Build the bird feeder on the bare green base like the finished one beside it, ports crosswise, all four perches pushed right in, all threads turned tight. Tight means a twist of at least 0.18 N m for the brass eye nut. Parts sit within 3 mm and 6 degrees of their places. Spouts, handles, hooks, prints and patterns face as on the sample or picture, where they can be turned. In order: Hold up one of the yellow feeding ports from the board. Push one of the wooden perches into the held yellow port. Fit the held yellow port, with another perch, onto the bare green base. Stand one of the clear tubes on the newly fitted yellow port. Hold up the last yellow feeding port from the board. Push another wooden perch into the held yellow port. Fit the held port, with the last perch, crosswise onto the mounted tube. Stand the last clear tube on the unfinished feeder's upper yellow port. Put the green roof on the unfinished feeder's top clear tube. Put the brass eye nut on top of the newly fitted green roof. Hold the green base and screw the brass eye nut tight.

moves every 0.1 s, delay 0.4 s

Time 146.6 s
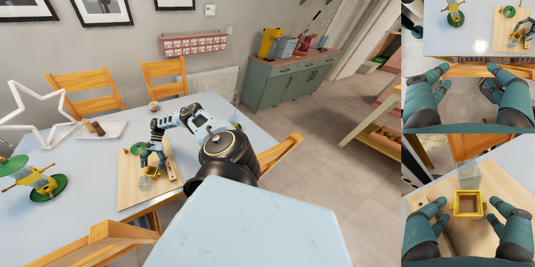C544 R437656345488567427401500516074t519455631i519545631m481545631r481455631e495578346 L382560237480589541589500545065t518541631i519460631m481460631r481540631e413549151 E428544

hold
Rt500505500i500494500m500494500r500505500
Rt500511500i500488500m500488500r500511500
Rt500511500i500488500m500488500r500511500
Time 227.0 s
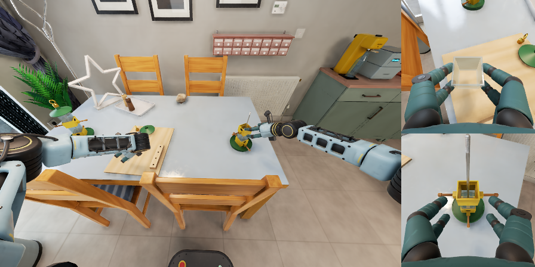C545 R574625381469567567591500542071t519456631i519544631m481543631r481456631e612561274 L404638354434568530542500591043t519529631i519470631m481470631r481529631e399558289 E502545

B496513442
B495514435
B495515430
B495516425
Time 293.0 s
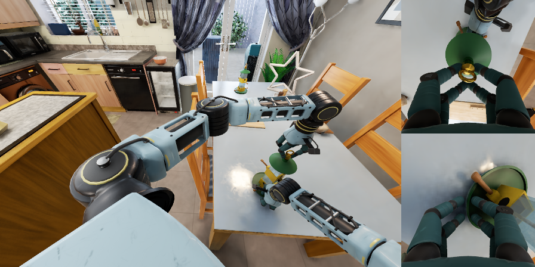C543 R580666313511596527537471588012t519486631i519513631m481513630r481486631e588576233 L587605334503600505402502521015t519515630i519483630m481494630r481504630e510556328 E549543

L505502490500575500500e503499496
Rm500504503 L503502489500575500500e505498496
Ri500504502m500505503 L500502489500575500500e502498498
L498502489500575500500e500498499
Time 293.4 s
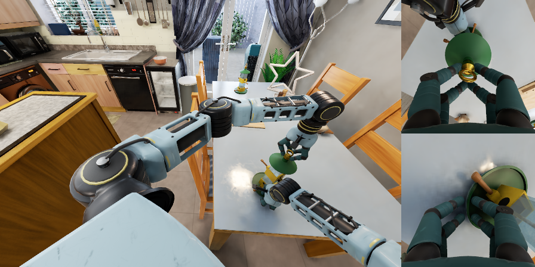C543 R580666313511596527537471588012t519486631i519514631m481513630r481486631e588576234 L590605332505600501450501587015t519515630i519484630m481494630r481504630e512556326 E549543

L496502489500575500500
L494502490500573500500
L494502492500564500500
Rm500506502 L494502494499552500500
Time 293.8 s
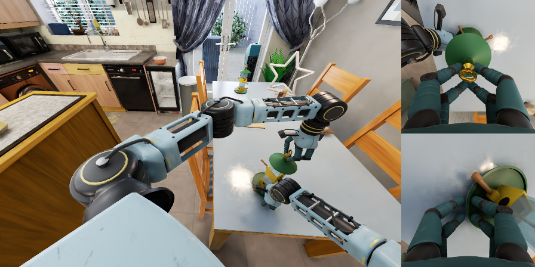C543 R580665313511596527537471588012t519486631i519514631m481513631r481486631e588576234 L591605329505600497531502595015t519515630i519484630m481494630r481504630e513555326 E549543

L496502496499534500500
Ri500505501
Rm500507502
hold
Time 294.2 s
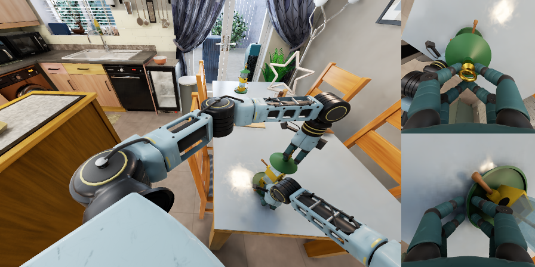C543 R580665313511596527537471588012t519486631i519514631m481513631r481486631e589575233 L589604326501600495591501541015t519515630i519484630m481494630r481504630e512555326 E549543

hold
Rm500507503
Lt500492497i500513495m500512494r500488494
Lt500499500i500499500m500499500r500499500
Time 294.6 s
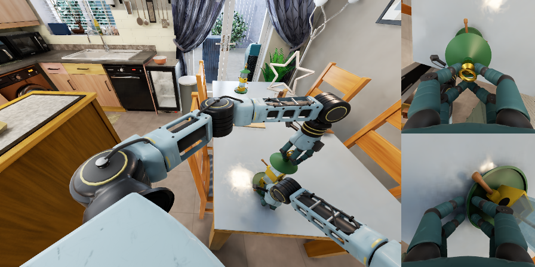C543 R580665313511596527537471588012t519486631i519514631m481513631r481486631e589575233 L588604325500600495596501527015t519515630i519484630m481494630r481504630e512555326 E549543

Ri500504502 Lt500502500i500498500m500498500r500502500
Rm500508503 Lt500504500i500496500m500496500r500504500
Lt500508500i500493500m500488500r500513500
Lt500509500i500493500m500487500r500515500
Lt500504501i500498501m500489501
Lt500499501
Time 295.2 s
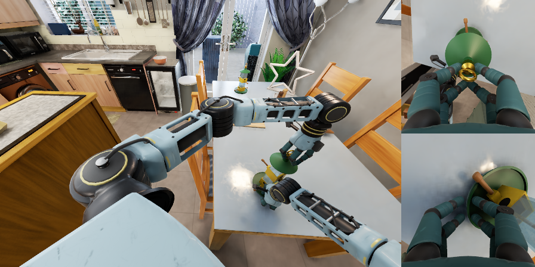C543 R580665313511596527537471588013t519486631i519515631m481514631r481486631e588575233 L588605325500600494597501526020t519518630i519482630m481492630r481506631e512555326 E549543

L501500501500493500500r500504501
Rm500508503 L503500502500481500500
L505500504500464500500m500499500r500501500
Ri500503501 L506500506500446499500e500499500
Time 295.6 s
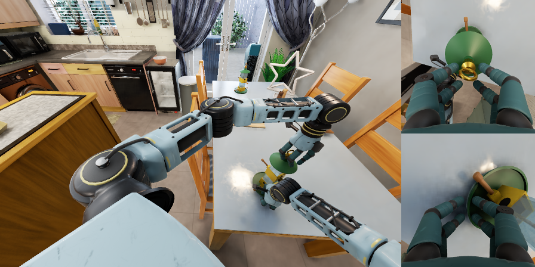C543 R580665313511596527537471588013t519486631i519515631m481514631r481486631e588575233 L588605325500600494596502526033t519525631i519476631m481480631r481520631e512555326 E549543

L506500508500434499500e501499500
L506500509500428499500e501498500
L504500510500425499500
Ri500502501 L502500511500424499500
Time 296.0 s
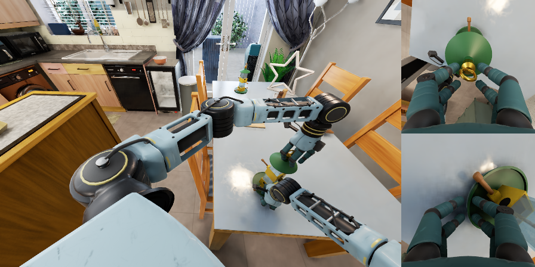C543 R580665313511596527537471588013t519486631i519515631m481514631r481486631e588575233 L589605326501600494587502549029t519523631i519477631m481478631r481522631e512556326 E549543

Rm500508504 L500499512500424499500
L497500512500424499500
L495500511500424499500e497499503
L493500509500424500500e497497502
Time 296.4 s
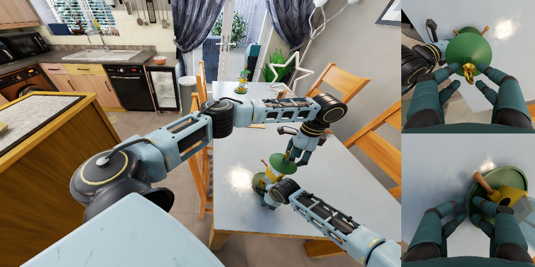C543 R580666313511596527537471588013t519486631i519515631m481514631r481486631e588576234 L591605328506600498525501597029t519523631i519477631m481477631r481522631e512556326 E549543

L491499507500424500500
Rm500509503 L490499505500424500500
Ri500499500 L489500503500424500500
Ri500498499 L489500501501424500500
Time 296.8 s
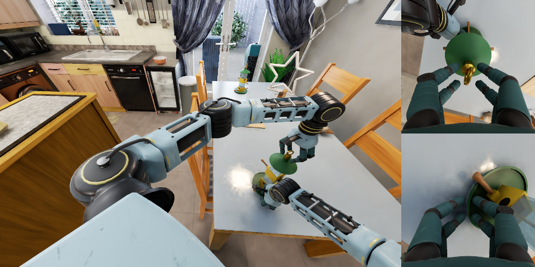C543 R580665313511596527537471588014t519486631i519516632m481514631r481486631e588575233 L590605332506600503443501582029t519523631i519477631m481477631r481522631e511556327 E549543

L489500499501424500500
L489500497501424500500e500501500
Ri500498499m500510503 L491500494500424500500
L492500493500424500500
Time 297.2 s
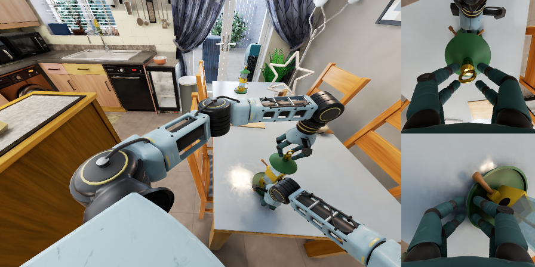C543 R580666313511596527537471588014t519486631i519516632m481514631r481486631e588575234 L586605334501600507400501501029t519523631i519477631m481477631r481522631e510557327 E549543

Ri500499500 L494500491500424500500
L495500490500425500500
L498500489500425500500e503505497
L500500489500424500500e504504497
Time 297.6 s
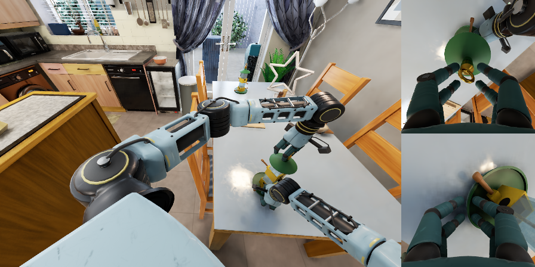C543 R580666313511596526537471588013t519486631i519515631m481514631r481486631e588575234 L583605333495600506426501432029t519523631i519477631m481477631r481522631e510557327 E549543

Rm500510504 L503500490499424500500e503503497
L505500491499424500500e503504497
Ri500498500 L506500492499430500500e501503498
L506500494500440500500
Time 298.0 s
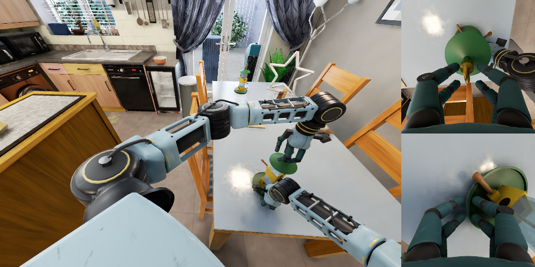C543 R580666313511596527537471588013t519486631i519515631m481514631r481486631e588575233 L582604329492600500502501400029t519523631i519477631m481477631r481522631e511559327 E549543

Rm500511504 L504500496500456500500
Rm500511503
Ri500498499 L501500500500489500500
hold
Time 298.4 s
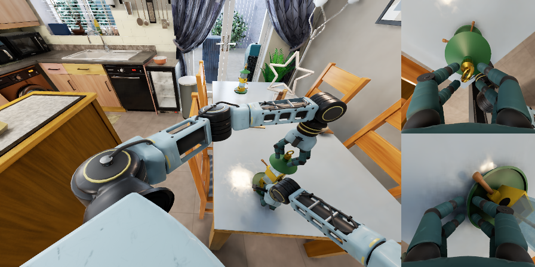C543 R580666313511596527537471588013t519486631i519515631m481514631r481486631e588575234 L584604326495600494575500434029t519523631i519477631m481477631r481522631e511560326 E549543

L500501500500499500500
hold
hold
Rm500512504 L500500502
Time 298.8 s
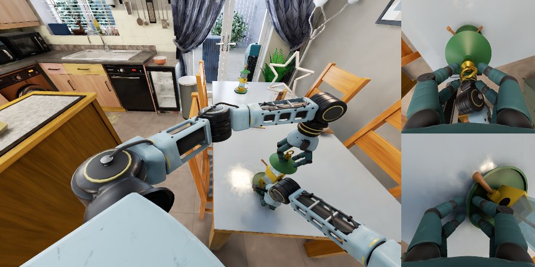C543 R580666313511596527537471588013t519486631i519515631m481514631r481486631e588575233 L585604325497600493591500458029t519523631i519477631m481477631r481522631e511561326 E549543

L501500503499500500500
hold
Ri500497500
hold
hold
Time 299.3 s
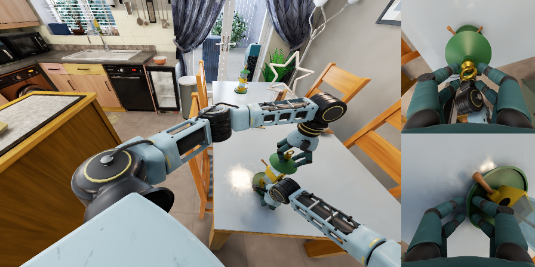C543 R580666313511596527537471588013t519486631i519515631m481514631r481486631e588575233 L585604325497600493591500459029t519523631i519477631m481477631r481522631e511561326 E549543

Ri500497499
hold
L500501501
Ri500496499
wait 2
Lt500495500i500505500m500505500r500496500
Rm500513504
Lt500495500i500505500m500505500r500496500
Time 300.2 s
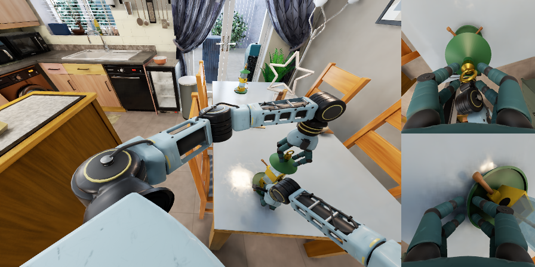C543 R580666313511596527537471588013t519486631i519515631m481514631r481486631e588575233 L585605326497600492591500459029t519523631i519477631m481477631r481522631e511561326 E549543

Lt500495500i500505500m500505500r500496500
Lm500504500r500496500
Lt500497499i500505498m500504499r500497499
Lt500491496i500515494m500512495r500488496
Ri500495499 Lt500485493i500523489m500520490r500481491
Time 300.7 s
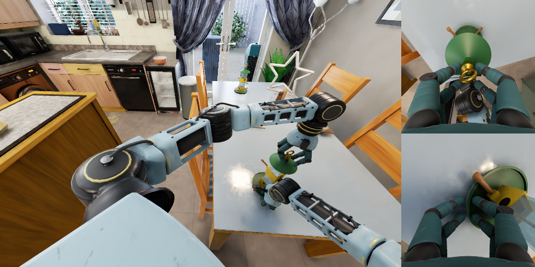C543 R580666313511596527537471588013t519486631i519515631m481514631r481486631e588575233 L585605326497600492591500459020t519518631i519482631m481482631r481518631e511561326 E549543

L500500501500502500500t500484492i500525487m500520489r500480490
L498500502500513500500t500483492i500527487m500515492r500485492
L496500503500527500500t500483493
Ri500495498 L495500505500546500500
